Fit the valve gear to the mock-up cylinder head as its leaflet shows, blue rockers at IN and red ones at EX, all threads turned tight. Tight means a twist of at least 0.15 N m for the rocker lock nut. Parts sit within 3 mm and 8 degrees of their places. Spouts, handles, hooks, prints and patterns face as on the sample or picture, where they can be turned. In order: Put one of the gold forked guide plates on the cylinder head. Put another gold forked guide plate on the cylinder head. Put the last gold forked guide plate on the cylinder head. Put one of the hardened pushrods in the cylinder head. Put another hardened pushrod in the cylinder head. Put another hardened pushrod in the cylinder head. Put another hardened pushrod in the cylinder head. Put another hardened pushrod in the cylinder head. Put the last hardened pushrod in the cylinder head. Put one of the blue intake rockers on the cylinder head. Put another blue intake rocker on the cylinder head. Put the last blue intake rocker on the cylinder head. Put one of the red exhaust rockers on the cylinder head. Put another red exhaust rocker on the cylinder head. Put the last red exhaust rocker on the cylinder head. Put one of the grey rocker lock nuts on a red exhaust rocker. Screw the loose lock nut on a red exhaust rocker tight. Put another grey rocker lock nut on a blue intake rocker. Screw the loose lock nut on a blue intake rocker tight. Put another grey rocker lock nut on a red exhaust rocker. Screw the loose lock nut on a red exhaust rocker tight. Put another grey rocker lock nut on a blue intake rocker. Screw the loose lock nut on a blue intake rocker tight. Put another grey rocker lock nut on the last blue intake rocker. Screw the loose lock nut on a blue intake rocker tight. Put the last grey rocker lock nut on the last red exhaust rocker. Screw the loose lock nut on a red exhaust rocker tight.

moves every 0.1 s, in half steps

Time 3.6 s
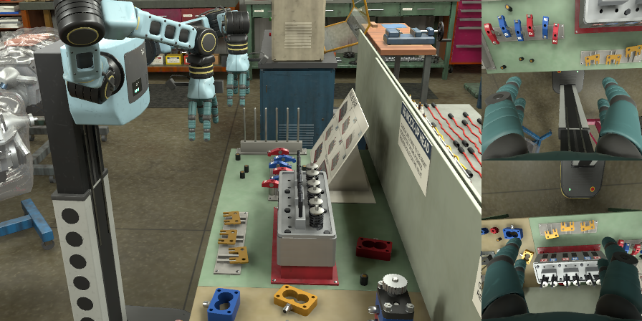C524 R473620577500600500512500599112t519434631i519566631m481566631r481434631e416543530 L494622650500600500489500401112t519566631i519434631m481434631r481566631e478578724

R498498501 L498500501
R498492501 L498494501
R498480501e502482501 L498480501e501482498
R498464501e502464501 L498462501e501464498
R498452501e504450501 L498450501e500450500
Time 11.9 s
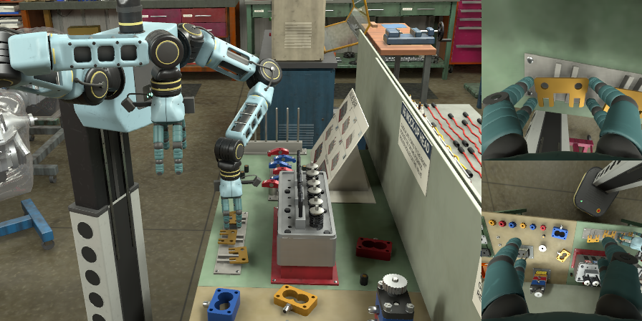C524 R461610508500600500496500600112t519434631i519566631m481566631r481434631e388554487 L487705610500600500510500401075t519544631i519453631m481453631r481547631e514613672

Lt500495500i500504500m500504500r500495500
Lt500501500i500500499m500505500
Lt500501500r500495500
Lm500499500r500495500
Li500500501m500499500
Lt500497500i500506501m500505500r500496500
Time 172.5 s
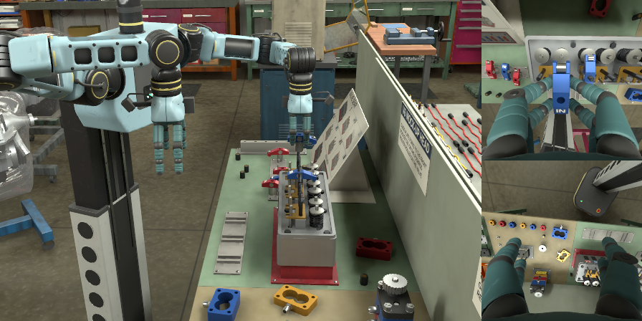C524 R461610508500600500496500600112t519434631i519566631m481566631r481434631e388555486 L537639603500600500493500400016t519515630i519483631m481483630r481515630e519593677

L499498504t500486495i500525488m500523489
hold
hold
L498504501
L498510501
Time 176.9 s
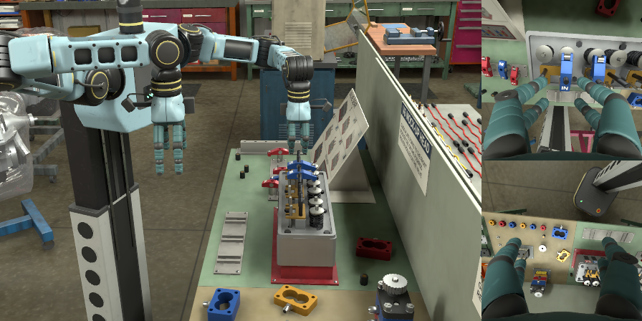C524 R461610508500600500496500600112t519434631i519566631m481566631r481434631e388555486 L535645606500600500501500400050t519534632i519468632m481468631r481532631e518595679

L448506620500426500500t500524500i500475500m500475500r500525500
L445522647500410500500
L451544656500404500500i500493499
L462576652501408502500
L475604643501414502500
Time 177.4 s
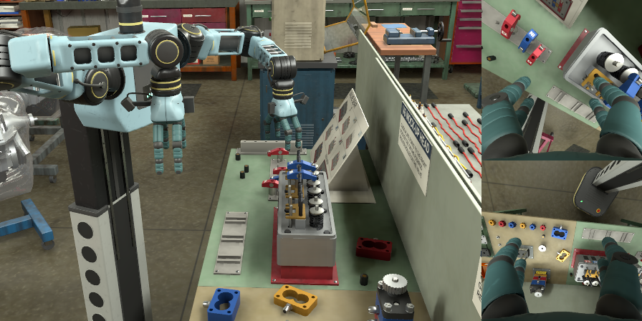C524 R461610508500600500496500600112t519434631i519566631m481566631r481434631e388555486 L526653634500600499557499418089t519553631i519447631m481447631r481552631e502591704

L488624634501420502500
L498634630502424501500
L505634626502426501500
L511628622502430499500
L513612606501440498500
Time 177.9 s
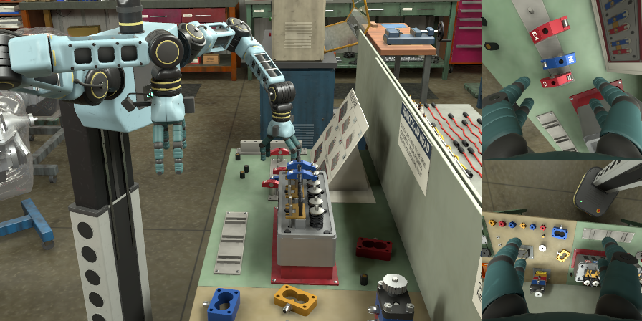C524 R461610508500600500496500600112t519434631i519566631m481566631r481434631e388555486 L527679659499600500590501457090t519553631i519447631m481447631r481553631e490587714

L514592587501452498500
L512564560501468498500
L508540538501480498500
L503520520
hold
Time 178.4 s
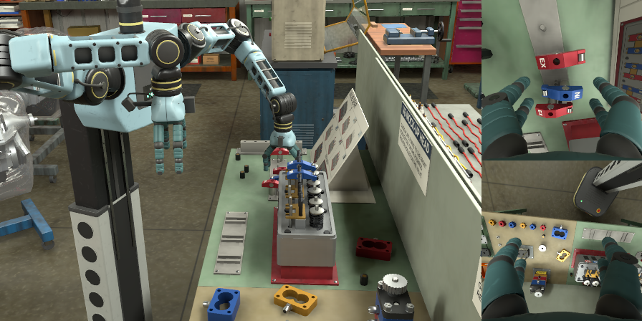C524 R461610508500600500496500600112t519434631i519566631m481566631r481434631e388555486 L529690669500600499597500475090t519553631i519447631m481447631r481553631e489588714

hold
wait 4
L499498498
hold
hold
hold
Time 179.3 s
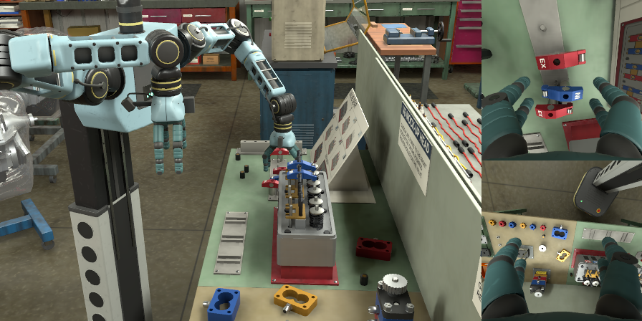C524 R461610508500600500496500600112t519434631i519566631m481566631r481434631e388555486 L529691669500600500597500475090t519553631i519447631m481447631r481553631e489588714

L498500499
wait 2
L498508499
L499518498502498501500
L499536498
L499548498
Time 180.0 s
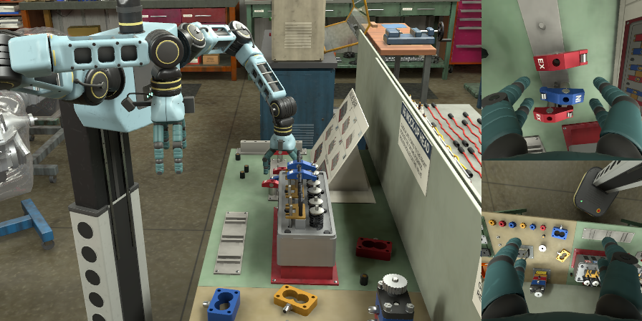C524 R461610508500600500496500600112t519434631i519566631m481566631r481434631e388555486 L529694669500600500597500476090t519553631i519447631m481447631r481553631e490590713

L498548499
L498538499
hold
hold
L498502501
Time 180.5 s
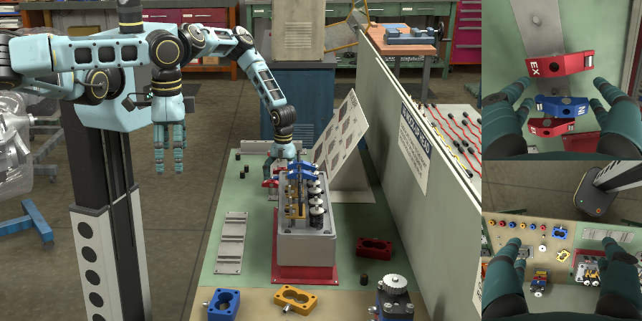C524 R461610508500600500496500600112t519434631i519566631m481566631r481434631e388555486 L529700668500600500597500476090t519553631i519447631m481447631r481553631e492594711

hold
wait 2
Lm500510500r500490500
hold
hold
Lm500505500r500495500
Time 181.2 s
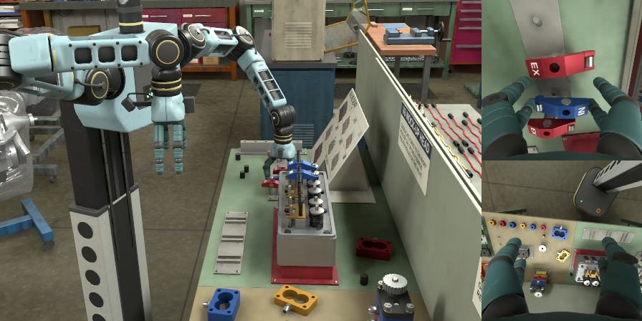C524 R461610508500600500496500600112t519434631i519566631m481566631r481434631e388555486 L529700669500600500597500476090t519553631i519447631m481454631r481546631e492594711

Lm500507500r500492500
Lm500509500r500490499
Lm500511499r500488499
Lm500514499r500487499
Lm500515499r500486499
Lm500517499r500484499
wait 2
L500484500
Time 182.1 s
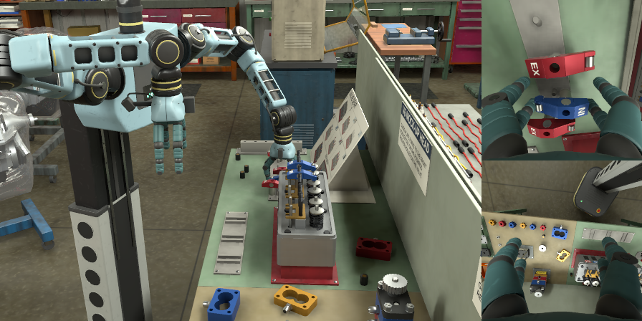C524 R461610508500600500496500600112t519434631i519566631m481566631r481434631e388555486 L529700669500600500597500476090t519553631i519447631m481456631r481545631e492594711

L498468499
L497440495
L492416485500504500500
L480396461500526500500
L465386434500550500500
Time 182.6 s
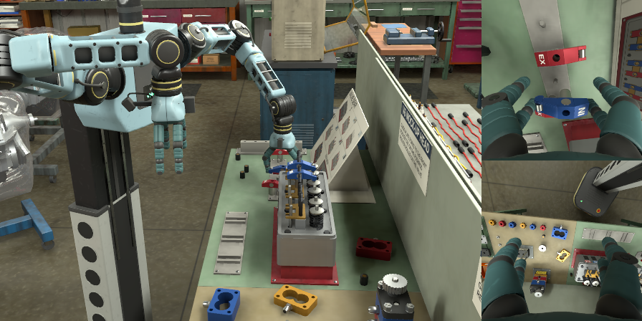C524 R461610508500600500496500600112t519434631i519566631m481566631r481434631e388555486 L529689667500600501596500473090t519553631i519447631m481456631r481545631e489588714

L454382401500576500500
L448382379499590502500
L450382365499600502500
L454384358499604502500e562526458
L461394353498610499500
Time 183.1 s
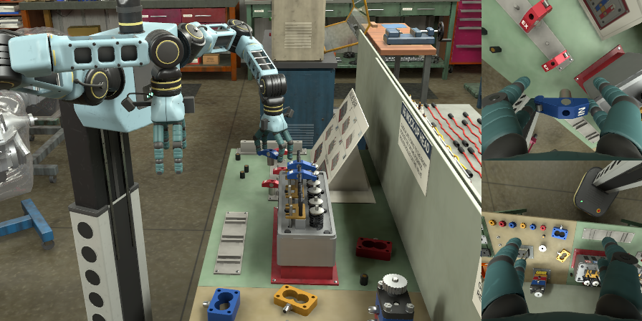C524 R461610508500600500496500600112t519434631i519566631m481566631r481434631e388555486 L520666644500600501566500425090t519553631i519447631m481456631r481545631e493588712

L469406349498612499500
L477424348500616500500
L484440346500616500500
L495450344499616502500
L504456343499616502500
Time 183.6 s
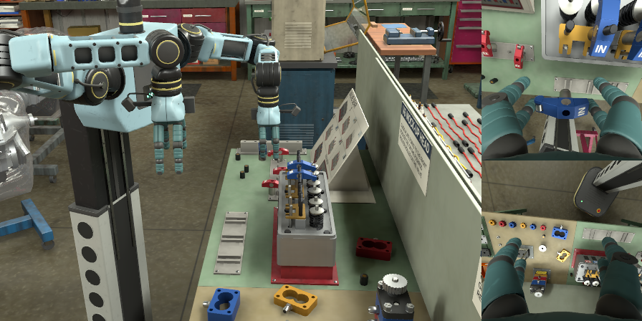C524 R461610508500600500496500600112t519434631i519566631m481566631r481434631e388555486 L516651613500600501493501400090t519553631i519447631m481456631r481545631e512596689

L516460344498616501500
L526464345498618499500
L538470347498618499500
L548474347498618499500
L559476348496616499500
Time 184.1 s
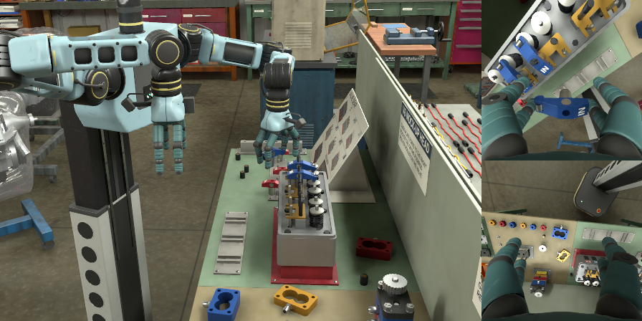C524 R461610508500600500496500600112t519434631i519566631m481566631r481434631e388555486 L521644582499600502423500437090t519553631i519447631m481456631r481545631e522596658

L565478354496614499500
L564480373496600499500
L560482394496584499500
L546486426496558499500
L534490454497538497500
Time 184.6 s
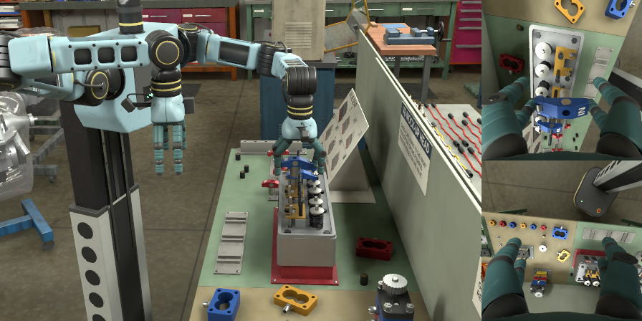C524 R461610508500600500496500600112t519434631i519566631m481566631r481434631e388555486 L533641557499600501400499498090t519553631i519447631m481456631r481545631e519590632

L519494478
L510496493499508498500
hold
hold
hold
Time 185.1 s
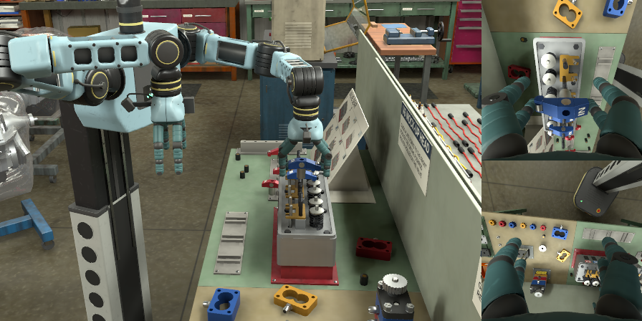C524 R461610508500600500496500600112t519434631i519566631m481566631r481434631e388555486 L535640554500600501400500507090t519553631i519447631m481456631r481545631e518589628

hold
hold
hold
L500500508
hold
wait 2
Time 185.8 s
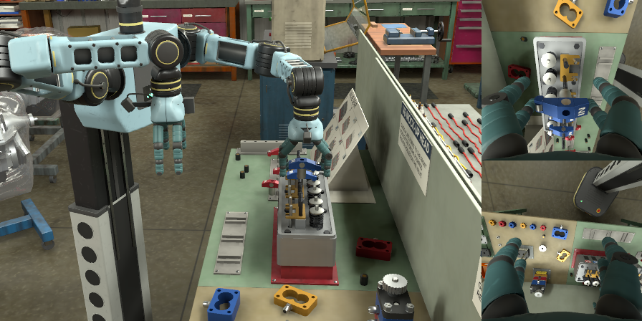C524 R461610508500600500496500600112t519434631i519566631m481566631r481434631e388555486 L535640554500600500400500506090t519553631i519447631m481456631r481545631e518589629

hold
L497502503498500501500
L495508503496500501500
L495516503
L497524503
L497532503498500501500
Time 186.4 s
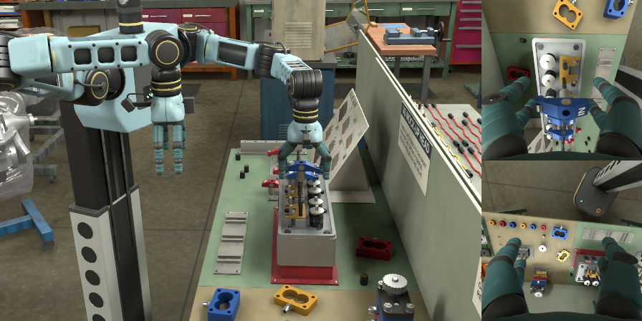C524 R461610508500600500496500600112t519434631i519566631m481566631r481434631e388555486 L535643554500600499400500506090t519553631i519447631m481456631r481545631e518591630

L498540501
L499552502
L499564504
L499568504
L497564503
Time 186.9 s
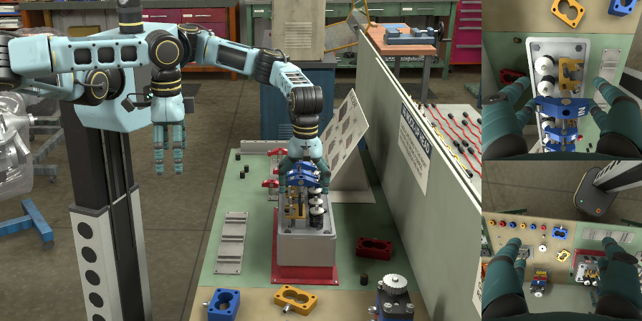C524 R461610508500600500496500600112t519434631i519566631m481566631r481434631e388555486 L535653554499600498400499506090t519553631i519447631m481456631r481545631e518595630

L498550501
L498532501
L498516501
Lm500502501r500498501
Lm500503501r500496501
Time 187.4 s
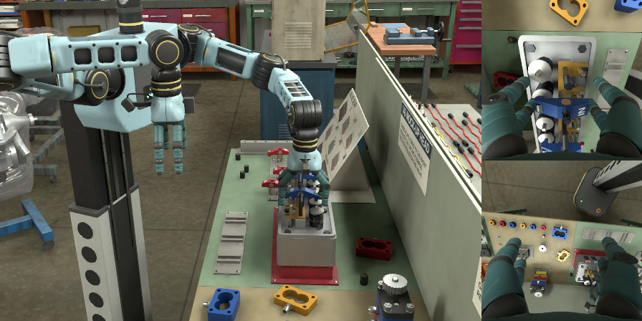C524 R461610508500600500496500600112t519434631i519566631m481566631r481434631e388555486 L535660554499600498400499506090t519553631i519447631m481456631r481545631e517598629

Lm500504502r500494501
Lm500507502r500491501
Lm500510501r500489500
L499500502m500505500r500495500
Lm500500499r500501500
Lt500501500i500499500m500498499r500502500
Lt500499500
hold
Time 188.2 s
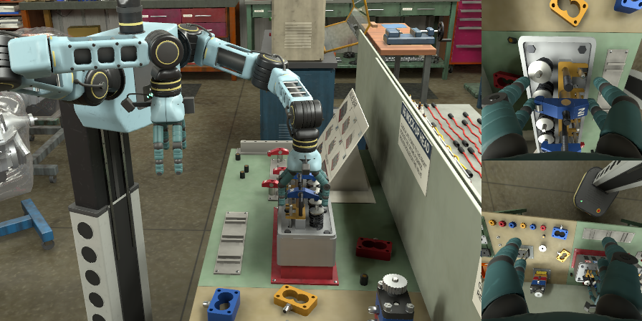C524 R461610508500600500496500600112t519434631i519566631m481566631r481434631e388555486 L535661554499600498400499506090t519553631i519446631m481453631r481547631e516598629

hold
hold
L499486504
L499470504
L499442504
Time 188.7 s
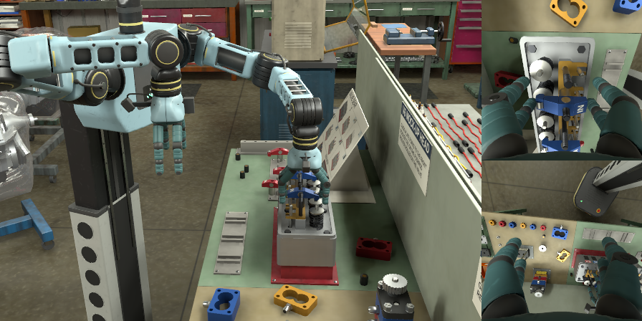C524 R461610508500600500496500600112t519434631i519566631m481566631r481434631e388555486 L535658554499600498400499506090t519552631i519446631m481453631r481547632e517598629

L499424504
L499424504m500499500r500501500
L499438504i500501500m500495500r500506500
L499460504
Lt500501500
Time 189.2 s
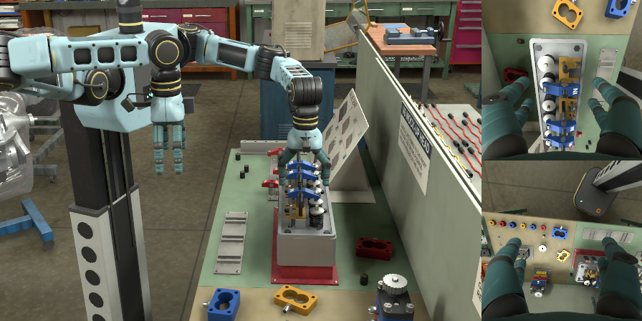C524 R461610508500600500496500600112t519434631i519566631m481566631r481434631e388555486 L535646554499600498400499506089t519552631i519447631m481449631r481551632e518592630

Lm500498500
hold
Lm500499500
hold
L495498511500496500500t500489500i500512500m500512500r500490500
L488498528500490500500m500512500
L475498557500478500500t500490500i500512500m500511500r500490500
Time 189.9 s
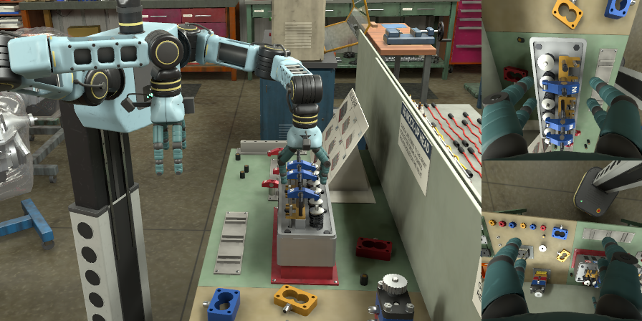C524 R461610508500600500496500600112t519434631i519566631m481566631r481434631e388555486 L535645555499600498400499505074t519545632i519455631m481455631r481546632e519592631

L463498593500462500500t500490500i500512500m500511500r500490500
L451498627502450501500t500489500i500512500m500512500r500489500
L445500653502440501500t500489500i500512500m500512500r500489500
L446500665502434501500t500488500i500512500m500512500r500489500
L448500672501432502500t500494500i500505500m500505500r500488500
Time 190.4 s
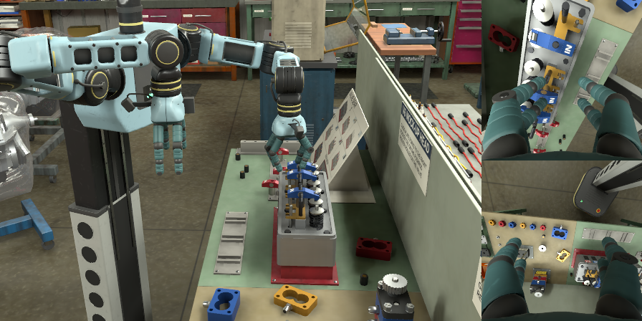C524 R461610508500600500496500600112t519434631i519566631m481566631r481434631e388555486 L526645578501600497404500472042t519529632i519471631m481471631r481532632e523594656

L454502674503430503500t500494500i500505500m500506500r500494500
L460508674503430503500t500498499i500501499m500502499r500497499
L468522668503432503500t500490497i500514496m500514496r500487496
L475546659503438503500t500498500i500503500m500503500r500497500
L482574647503444503500t500492498i500511497m500512497r500487496
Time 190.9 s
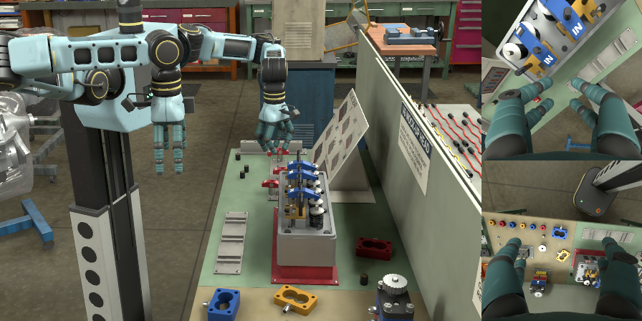C524 R461610508500600500496500600112t519434631i519566631m481566631r481434631e388555486 L519648611501600498426499432023t519520630i519481629m481481630r481519630e514594688

L488600636504448501500t500503501i500497501m500496501r500503501
L492616629504450501500m500496501
L497622624502452501500i500495502
L498622620502454501500
L502618615502456501500
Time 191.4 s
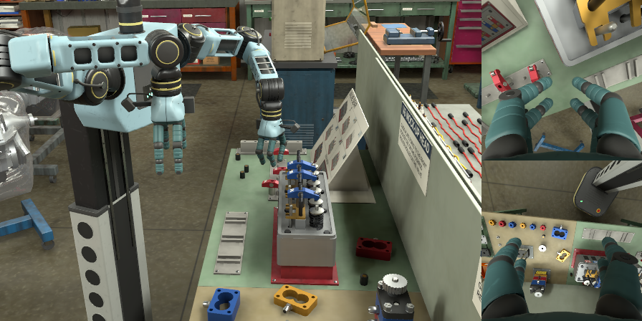C524 R461610508500600500496500600112t519434631i519566631m481566631r481434631e388555486 L519670637500600499454499411028t519522631i519478631m481478631r481522631e498592707

L503606603502460501500
L504588587501468498500
L504566566501476498500
L502544544
L501524525500492500500
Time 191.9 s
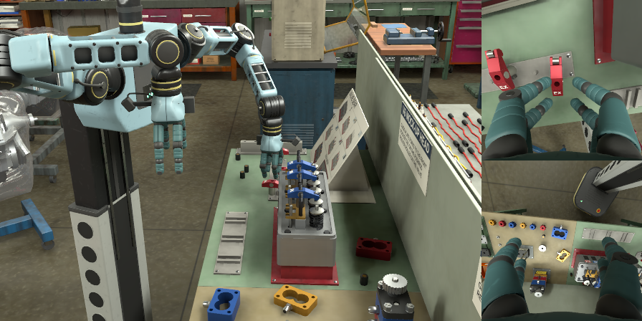C524 R461610508500600500496500600112t519434631i519566631m481566631r481434631e388555486 L520688653500600500474500403029t519523631i519478631m481478631r481522631e492591711

L499510512500496500500
hold
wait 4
L498500499
L499500498
hold
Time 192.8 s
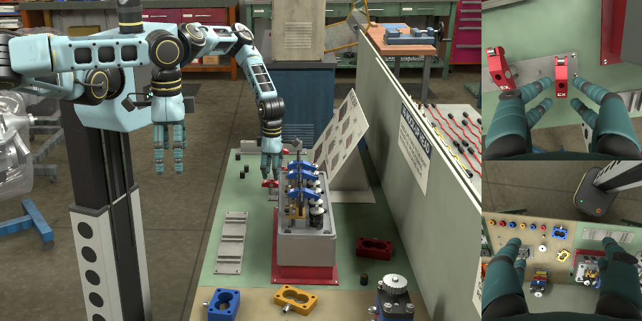C524 R461610508500600500496500600112t519434631i519566631m481566631r481434631e388555486 L520689654500600500476500403029t519523631i519478631m481478631r481522631e492591712

hold
L498498499
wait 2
L498508501500498500500
L498518501500496500500
L498536501
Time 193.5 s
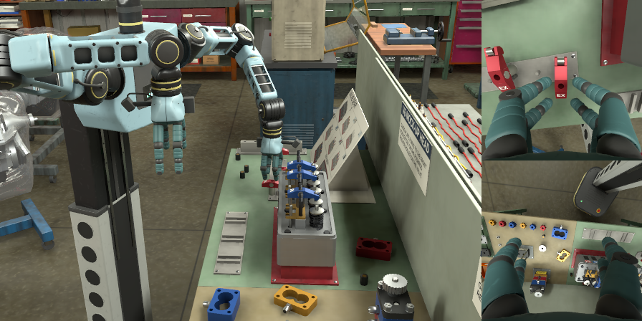C524 R461610508500600500496500600112t519434631i519566631m481566631r481434631e388555486 L520690654500600500477500403029t519523631i519478631m481478631r481522631e493592711

L498548501
L497548503501498498500
L498536501
L498520501
hold
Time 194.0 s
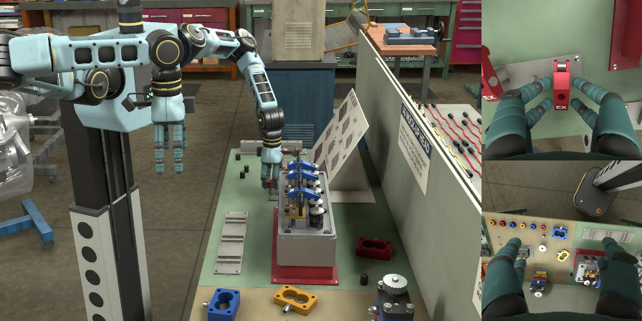C524 R461610508500600500496500600112t519434631i519566631m481566631r481434631e388555486 L520698655500600500478500402029t519523631i519478631m481478631r481522631e494596709

L498502501500500500500
hold
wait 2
Lt500495500i500505500m500504500r500495500
hold
Lt500495500i500505500m500504500
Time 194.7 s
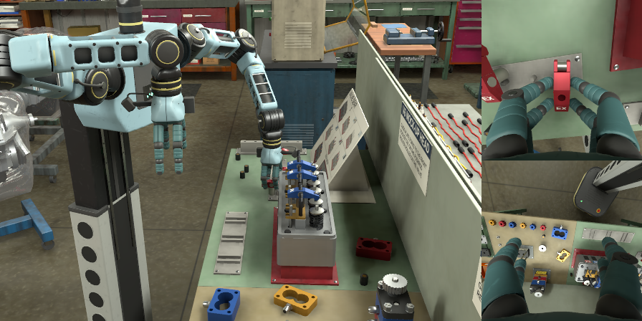C524 R461610508500600500496500600112t519434631i519566631m481566631r481434631e388555486 L520698655500600500478500402021t519519631i519481631m481481631r481518631e494596709

Lt500495500i500505500m500504500r500495500
Lt500499500i500501500m500505500r500495500
Lt500497499i500506498m500505499r500495499
Lt500491496i500515493m500514494r500486494
Lt500485493i500524489m500522489r500478489
L498500499t500484493i500524489m500523489r500477488
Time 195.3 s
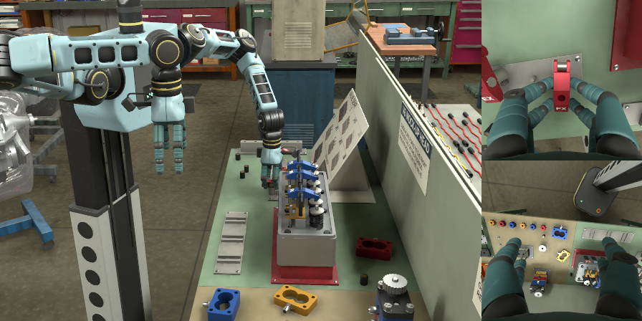C524 R461610508500600500496500600112t519434631i519566631m481566631r481434631e388555486 L520698655500600500478500402016t519516630i519484631m481483631r481516631e494596709

Lt500485494
Lt500486494r500478489
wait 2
L500486500
L498470499
L499442498
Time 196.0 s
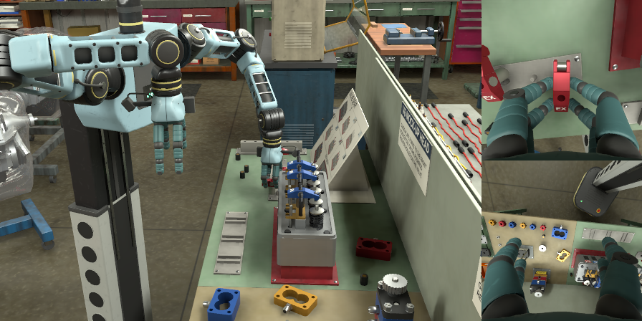C524 R461610508500600500496500600112t519434631i519566631m481566631r481434631e388555486 L520697654500600500478500402016t519516630i519484631m481483631r481516630e494595709

L497416489
L494392469500498500500
L492378441
L488372413500496500500
L488370390500496500500
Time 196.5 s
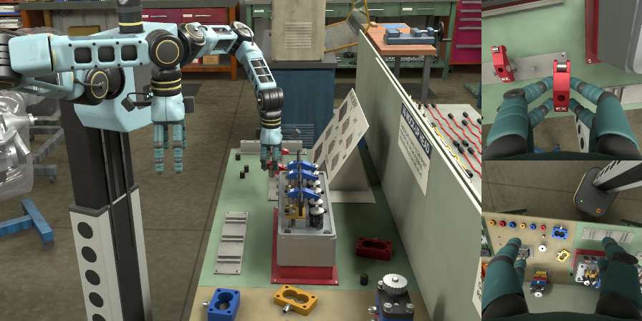C524 R461610508500600500496500600112t519434631i519566631m481566631r481434631e388555486 L519677647500600500479500402016t519516630i519483631m481483631r481516630e493590711

L491372374500496500500e569514443
L491376364500496500500e585520421
L496386355502494501500
L499396346500494500500
L506414337500494500500
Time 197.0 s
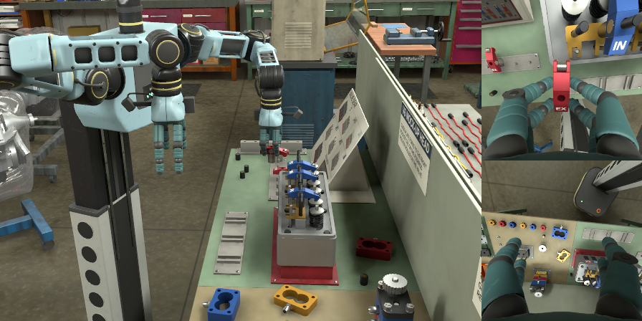C524 R461610508500600500496500600112t519434631i519566631m481566631r481434631e388555486 L518654620500600500483500401016t519516630i519483631m481483631r481516630e509594696

L510428330500494500500
L517442326500492500500
L522452323498492499500
L528458323498492499500
L535464323498492499500
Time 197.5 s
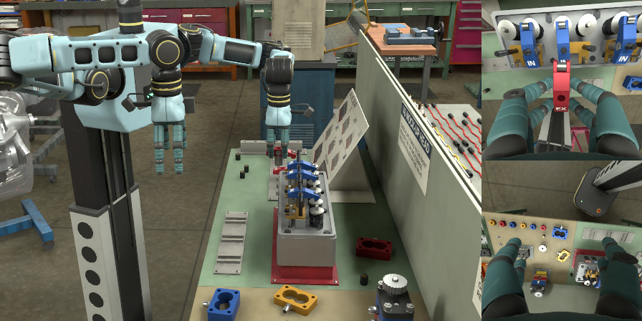C524 R461610508500600500496500600112t519434631i519566631m481566631r481434631e388555486 L522642586500600501488501401016t519516630i519483631m481483631r481516630e522596661

L539472328498492499500
L543480336
L544488356497494497500
L541496381
L532500418497496497500
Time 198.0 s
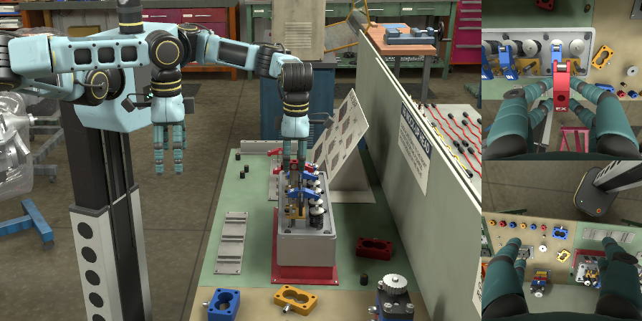C524 R461610507500600500496500600112t519434631i519566631m481566631r481434631e388555486 L530638554499600502492502400016t519516630i519483631m481483631r481516630e518591628

L523500448
hold
L508500494
L504500501
hold
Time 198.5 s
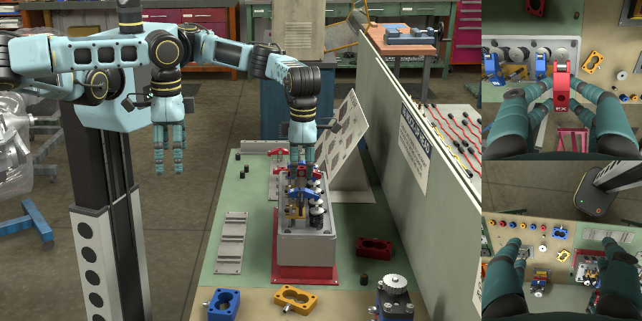C524 R461610508500600500496500600112t519434631i519566631m481566631r481434631e388555486 L533638547499600501493501400016t519516630i519483631m481483631r481516630e514589621

hold
hold
hold
hold
L500498506
hold
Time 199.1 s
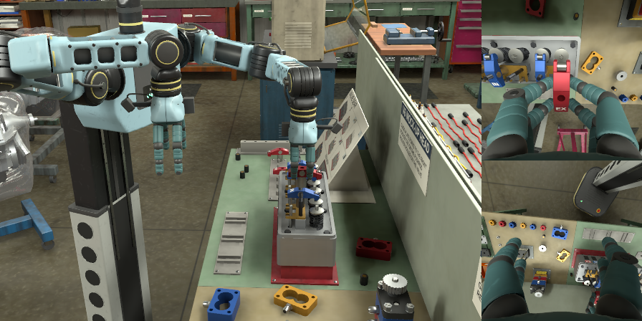C524 R461610508500600500496500600112t519434631i519566631m481566631r481434631e388555486 L533638547500600500493500400016t519516630i519483631m481483631r481516630e514589621

hold
hold
L497504503
L497510503500498500500
L497518503
L497524503499498502500
